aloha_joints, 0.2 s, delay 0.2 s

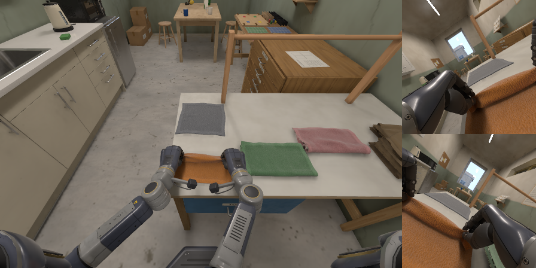R joints -99 48 127 109 39 -38 -79, 489 -98 845, 57 15 -81, 81 1 58, 0, tips 16 35 124, 22 49 125, 4 46 125, -13 47 122, -27 49 109. L joints 81 25 -123 107 -40 -42 73, 501 87 846, 57 -15 -80, -81 0 -58, 0, tips 16 -36 124, 21 -50 125, 3 -49 127, -13 -47 121, -27 -49 109. Torso joints 559. Base. Head 0 48. Camera 111 1 1419, 67 0 -74, 0 -100 0
[1.418, 0.444, -2.141, 1.870, -0.695, -0.733, 1.283, 0.00, 0.016, -0.036, 0.124, 0.021, -0.050, 0.125, 0.003, -0.049, 0.127, -0.013, -0.047, 0.121, -0.027, -0.049, 0.109, -1.721, 0.843, 2.211, 1.909, 0.687, -0.657, -1.387, 0.00, 0.016, 0.035, 0.124, 0.022, 0.049, 0.125, 0.004, 0.046, 0.125, -0.013, 0.047, 0.122, -0.027, 0.049, 0.109, 0.559, 0.000, 0.000, 0.000, 0.000, 0.838]

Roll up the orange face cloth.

[1.515, 0.461, -2.291, 1.836, -0.974, -0.699, 1.524, 0.00, 0.022, -0.077, 0.100, 0.018, -0.023, 0.111, 0.005, -0.035, 0.118, -0.013, -0.047, 0.121, -0.027, -0.049, 0.109, -1.837, 0.790, 2.308, 1.874, 0.996, -0.604, -1.589, 0.00, 0.021, 0.077, 0.100, 0.018, 0.025, 0.112, 0.005, 0.035, 0.118, -0.013, 0.047, 0.122, -0.027, 0.049, 0.109, 0.560, 0.000, 0.000, 0.000, 0.001, 0.838]
